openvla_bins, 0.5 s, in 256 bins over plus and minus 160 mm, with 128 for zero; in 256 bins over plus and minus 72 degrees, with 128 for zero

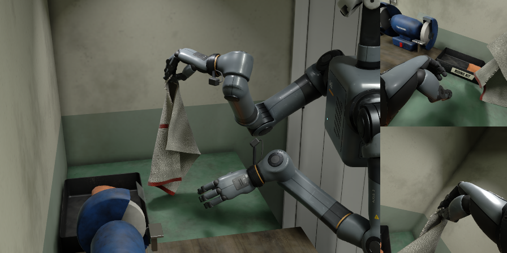R -61 -147 1569, -64 50 58, -60 -80 2, 0, tips 16 38 124, 24 49 124, 6 52 125, -13 48 121. L 57 189 1563, -56 37 74, 71 -24 66, 38, tips 17 -20 124, 26 -74 125, 6 -74 125, -15 -74 121. Base. Camera 1732, -2 -93 -38

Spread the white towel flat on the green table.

129 129 124 128 129 129 0 128 128 128 128 128 128 128 128 128 128 128 128 128 128 128 128 128 128 102 128 128 128 128 128 128 128 128 128 128 128 128 128 128 128
